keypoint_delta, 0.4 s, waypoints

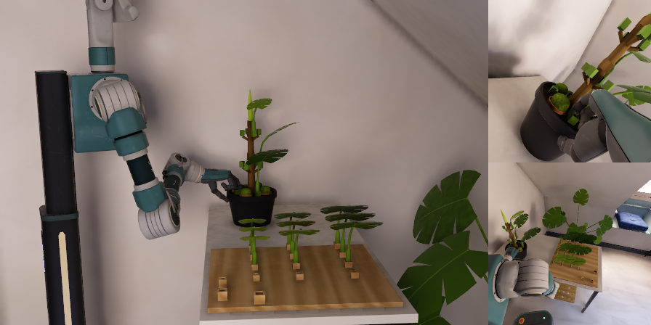R -53 493 2012, 47 87 16, 82 -49 29, 19, tips 16 28 123, 15 79 124, 6 44 69, -10 40 61, -21 39 56. Base. Camera 594, 0 19 98, 100 2 0

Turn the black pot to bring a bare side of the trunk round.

R476488455507490524479505522t507549470i508442471m500500495r500501495l500501497 B500500500
